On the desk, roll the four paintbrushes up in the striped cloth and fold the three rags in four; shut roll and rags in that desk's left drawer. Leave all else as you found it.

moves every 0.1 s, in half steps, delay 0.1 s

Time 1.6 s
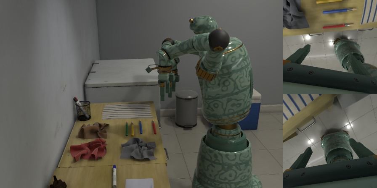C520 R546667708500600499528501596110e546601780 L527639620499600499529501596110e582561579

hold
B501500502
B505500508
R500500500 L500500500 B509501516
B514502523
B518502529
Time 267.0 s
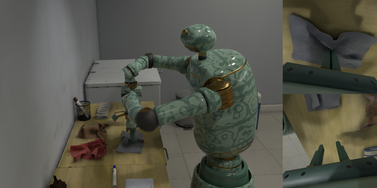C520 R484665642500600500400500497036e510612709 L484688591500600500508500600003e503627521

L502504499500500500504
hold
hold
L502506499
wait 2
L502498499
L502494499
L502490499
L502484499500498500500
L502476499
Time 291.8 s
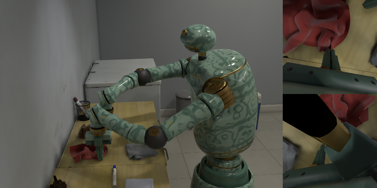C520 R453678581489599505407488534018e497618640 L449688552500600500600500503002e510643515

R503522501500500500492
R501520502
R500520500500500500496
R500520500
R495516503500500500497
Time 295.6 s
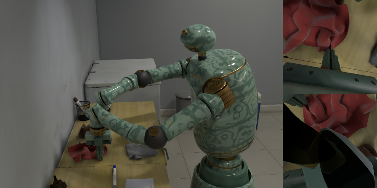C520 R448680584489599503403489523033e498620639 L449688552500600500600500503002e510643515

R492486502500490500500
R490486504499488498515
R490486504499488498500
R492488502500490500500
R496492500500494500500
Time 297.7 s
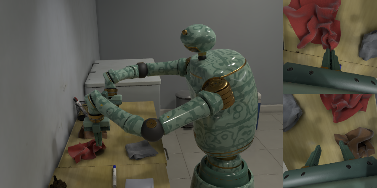C520 R458665609496596473400497504054e498620685 L448671555500600506600500503002e507634514

R524500535480498498500 L498442513507500500500
R524500535480498498500 L499442514507500500500
R524500535480496498500 L503442517507500500500
R524500535480496498500 L507440519509500499500
R523498533480498498497 L511440521512500500500
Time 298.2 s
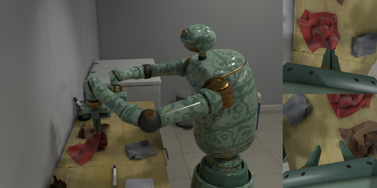C520 R464666619498589455400498501054e507627702 L447655559499599513600500503002e505624514

R524498532480498498500 L516440526512500500500
R525498534480496498500 L519440526512500500500e497476499
R524498535480496498500 L520440528512500500500
R523500533480496498500 L520440528512500500500
R523500533478498499500 L520440528512500500500
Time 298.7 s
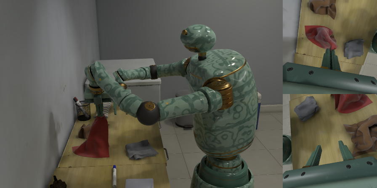C520 R470665628500579439400500499051e519632715 L451639566499597523600500503002e504616513

R523498533481498500500 L520442528512500500500
R514498519490498499500 L521446527511500498500
L521452527509500499500
R500500500 L523462526507500500500
L525472525506500501500
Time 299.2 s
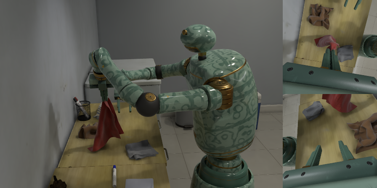C520 R473665635502571430400500497051e527634721 L456624574499595533600500503002e503608514

L526480526504500500500
L527486525504500500500
R502500499 L526488524504502500500
L526488524504500500500
L527488525504500500500e499504506
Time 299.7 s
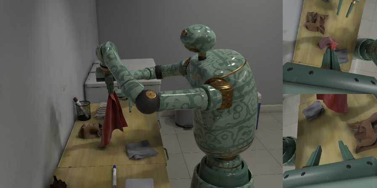C520 R473665635502571430400500497051e527634721 L463619581499593537600500503002e503606514

L527488525504500500500e497504507
L527488525504500500500e499500503
L527488525e499498506
R502498499498500501500 L529486524503500501500
L525488522504500500500
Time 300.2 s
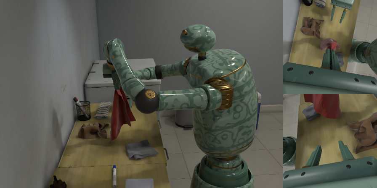C520 R473665635502571430400500497051e527634721 L470616588499592540600500503002e503606515

L516492514
R501498502
hold
hold
L502500499
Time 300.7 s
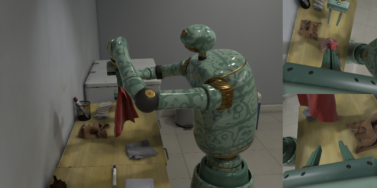C520 R474665635502571429400500497051e527634721 L473614591499591542600500503002e503605516

hold
hold
hold
hold
hold
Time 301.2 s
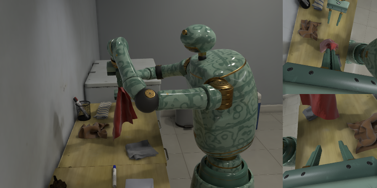C520 R474665635502571429400500497051e527634721 L473614591499591542600500503002e503606516

hold
hold
hold
hold
hold
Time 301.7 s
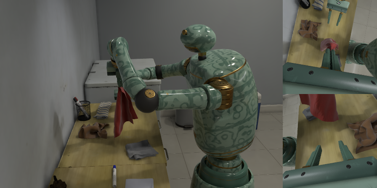C520 R474665635502571429400500497051e527634721 L473614591499591542600500503002e503606516

hold
hold
hold
hold
hold
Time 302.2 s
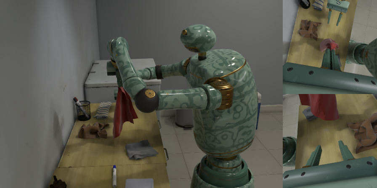C520 R474665635502571429400500497051e527634721 L473614591499591542600500503002e503606516

hold
hold
hold
hold
hold
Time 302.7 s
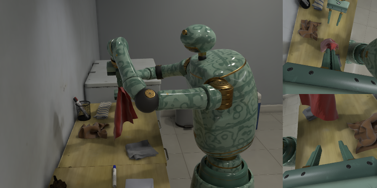C520 R474665635502571429400500497051e527634721 L473614591499591542600500503002e503606516

hold
hold
hold
hold
hold
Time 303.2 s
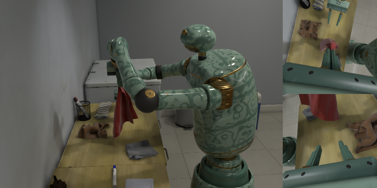C520 R474665635502571429400500497051e527634721 L473614591499591542600500503002e503606516

hold
hold
hold
hold
hold
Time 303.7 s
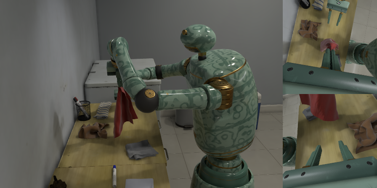C520 R474665635502571429400500497051e527634721 L473614591499591542600500503002e503606516

hold
hold
hold
hold
hold
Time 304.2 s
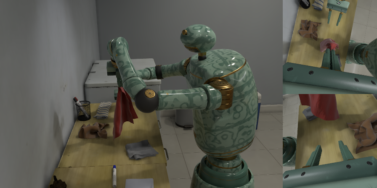C520 R474665635502571429400500497051e527634721 L473614591499591542600500503002e503606516

hold
hold
hold
hold
hold
hold
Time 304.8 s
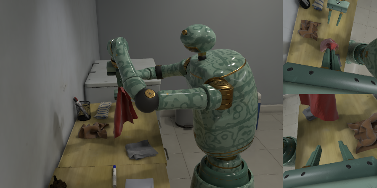C520 R474665635502571429400500497051e527634721 L473614591499591542600500503002e503606516

hold
hold
R501496497 L504498502500488500500
R500494496499500498500 L505498504500476500500
R501492494497500499500 L505498504500472500500
R502492496497500499497 L503500505500472500500
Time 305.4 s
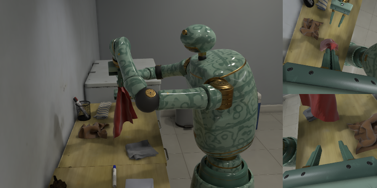C520 R473665634502570429400501497051e527634721 L474614592494591541599500515002e503605515

R501492497 L503500505500470500500
R498492497498500501500 L505500504500470500500
R500492496 L505498504500470500500
R502494496498500501500 L505498504500470500500
R501492497497500499500 L505498504500472500500
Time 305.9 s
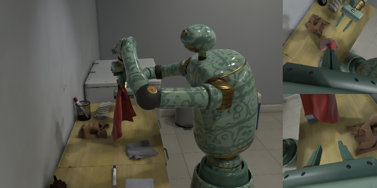C520 R473663633502569428400500497048e526634721 L474614593483591538591500542002e504602513

R501492497497500499500 L505498504500472500500
R500492496 L503500505500470500500e500486504
R500492496498500501497 L505500504500470500500
R500492496498500501497 L505500504500472500500
R502492496497500499500 L505498504500472500500
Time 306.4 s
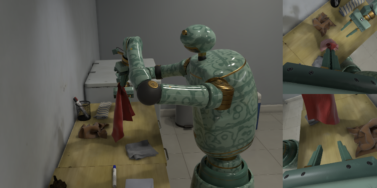C520 R473661632502568426400500497045e526634721 L475614594473591532576500565002e505597513

R502492496497500499500 L505498504500470500500
R501492497 L505498504500470500500
R500492496498500501500 L505498504498472501500
R500494496 L505498504498472501500
R501494497497500499500 L503500505500470500500
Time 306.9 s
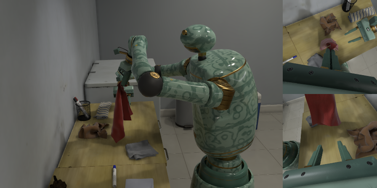C520 R473659631502566425400500497045e526634720 L476614596465591523555500583002e506589515

R501492497 L503500505500470500500
R501492497498500501500 L505498504500470500500
R501492497498500501497 L505498504500472500500e504476518
R501494497497500499500 L505498504500472500500
R500494496497500499500 L504498502500470500500
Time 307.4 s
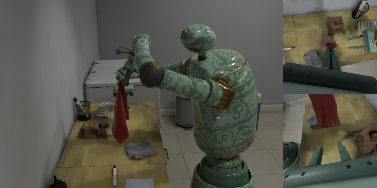C520 R473657631502565424400500497042e525633720 L477614597460591513530500595002e507582519

R500492496 L505500504500470500500
R500490496498500501500 L505500504500470500500
R502492496 L505498504500470500500
R502494496497500499500 L503498505500472500500
R501492497 L503498505500472500500
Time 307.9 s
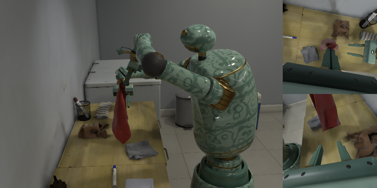C520 R473656629503564423400500497042e525633720 L477614598458591501502500600002e510574525

R500492496497500499500 L504498502500472500500
R500492496 L504498502500482500500
R500494496498500501500 L503498501500492500500
R501496497498500501500 L502500499500496500500
L502500499500496500500
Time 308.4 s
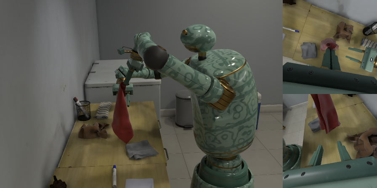C520 R472654629503562421400500497042e524633719 L478614599458591494485500599002e512568530

L503498501
L503498501500498500500
hold
hold
L500498500
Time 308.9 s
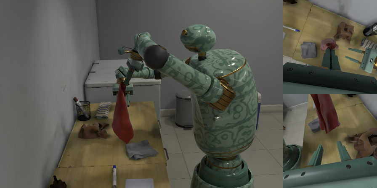C520 R473654629503562421400500497042e525634719 L478614599459591493483500599002e512568531

hold
hold
hold
hold
hold
hold
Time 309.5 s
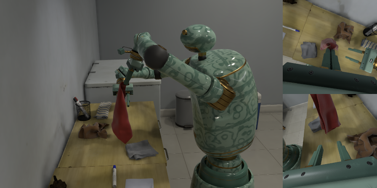C520 R473654629503562421400500497042e525634719 L478614599459591493484500599002e512568531

hold
hold
hold
hold
hold
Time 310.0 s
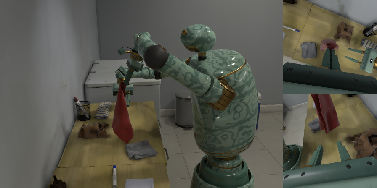C520 R473654629503562421400500497042e525634719 L478614599459591493484500599002e512568531

hold
R503498493491504501495
R506498487484508501500
R508498486482510502497
R507498484482512502493
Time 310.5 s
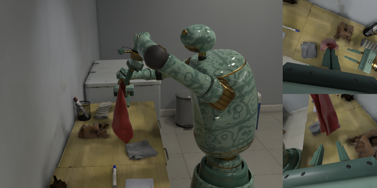C520 R473654627499556417400500501034e526635720 L478614599459591493484500599002e512568531

R508498483482512502500
R507498484482510502496
R507500484482510502500
R506500482482510502500
R503500482487508501500
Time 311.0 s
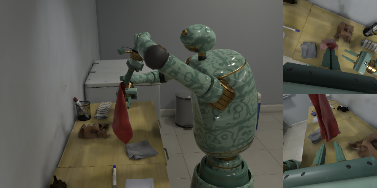C520 R475654622490541409401500511026e532640722 L478614599459591493484500599002e512568531

R502502480491504501500
R499502479494502501500
R496504479496502500500
R496504479496504500500
R498504478496504500500
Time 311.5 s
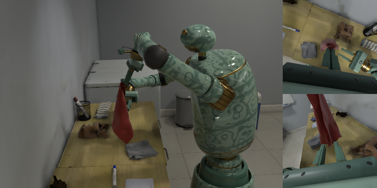C520 R474655617486534407401500515026e533645720 L478614599459591493484500599002e512568531

R498504478496504500500
R497504480497504502500
R500502488498502501500e496500498
hold
hold
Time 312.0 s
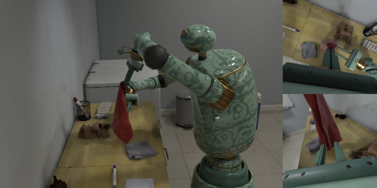C520 R474656612483531406402500518026e531647718 L478614599459591493484500599002e512568531

hold
R501500497500500500492
R500502496
R500500496500500500493
hold
hold
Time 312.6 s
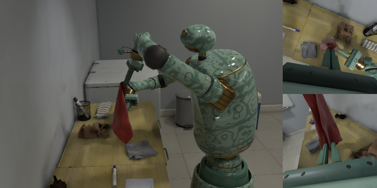C520 R473656612483531406402500518011e531647717 L478614599459591493484500599002e512568531

R500500500500500500497
hold
hold
R503498501500500500497
hold
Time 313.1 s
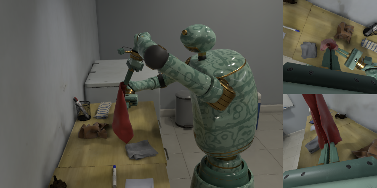C520 R473657612483531406402500518005e531647717 L478614599459591493484500599002e512568531

hold
hold
hold
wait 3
R505492511509498499500 L504502500499512498500e490516492
R509486523518496498500 L508504498498526497500
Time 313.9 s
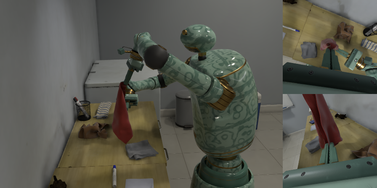C520 R473656612483531406402501518002e531647717 L478614599459591493484500599002e512568531

R511482526520496497500 L508504498500530496500
R512482523520496497500 L508502498500530496500
R512482523520496497500 L509504499500532496500
R511482526520496497500 L508504498500532496500
R511482526520496497500 L508504498499532494500
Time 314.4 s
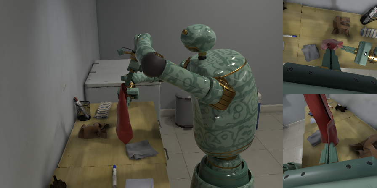C520 R476652618487547413401500515002e529637721 L480615599462592503511501599002e509575525

R511482526520496497500 L508504498497532495500
R510484524520496497500 L507504500498532497500
R510484524520496497500 L507502500500530496500
R511482526520496497500 L508504498500530496500e489536486
R511482526520496497500 L508504498500532496500e489534490
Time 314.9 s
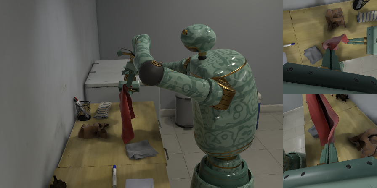C520 R479648625491562422401499511002e528629723 L481617598468594512540501592002e507582521

R512482523520494497500 L509504499500532496500
R514480522520494497500 L510504501500530496500
R514478519522496498500 L512504500495530496500
R515476517522496498500 L513506499492530495500
R517476516525496499500 L514506501490528495500
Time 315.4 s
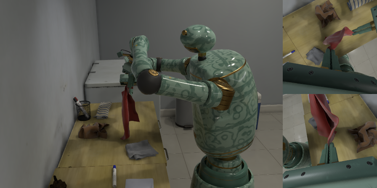C520 R482643632495576435400500507002e526621724 L484618598477595519565501576002e505589519

R517476516525496499500 L515506502490528495500
R518474517525496499500 L515504502491528496500
R518474515523496500500 L515506502491528496500
R518474515523496500500 L515506502490528495500
R518474515525496499500 L515506502490528495500
